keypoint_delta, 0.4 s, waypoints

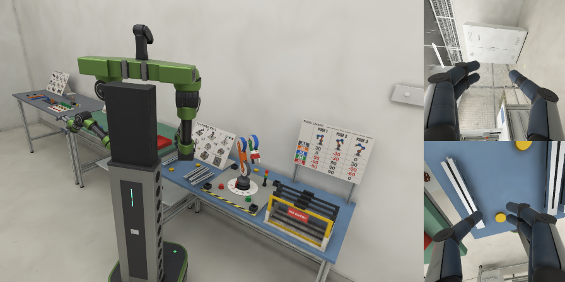R -194 922 1810, 1 100 -1, 66 -2 -75, 39, tips 0 -28 145, 12 27 147, -12 27 146. L -958 667 1600, -92 7 39, 7 100 -3, 49, tips 0 34 146, 12 -33 146, -12 -32 146. Base. Camera 1842, 3 41 91, 100 -6 0

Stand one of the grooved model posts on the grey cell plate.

R500500499497499505503500498t500500500i500500499m500500500 L500500500499495499500504499t500500500i500500500m500500500 B521535575
